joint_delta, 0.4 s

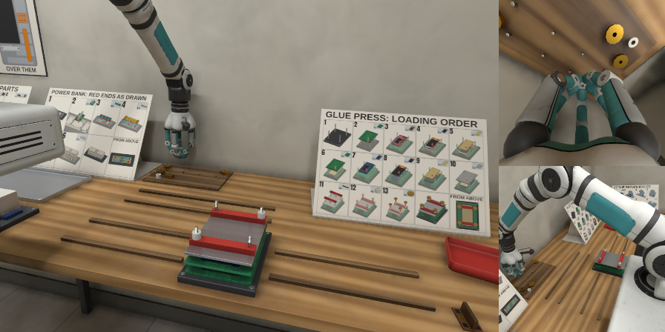R joints 4 57 76 1 47 -76, 703 -46 69, 0 1 -100, 32 95 1, 10, tips 0 -12 146, 13 -4 146, 8 11 146, -8 11 146, -12 -4 146. Torso joints 737. Base. Camera -199 -474 361, 93 19 -32, 21 -98 4

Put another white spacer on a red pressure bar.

R540367645495490464490t500511494i487504492m491488491r510487491l514504491 B500500500
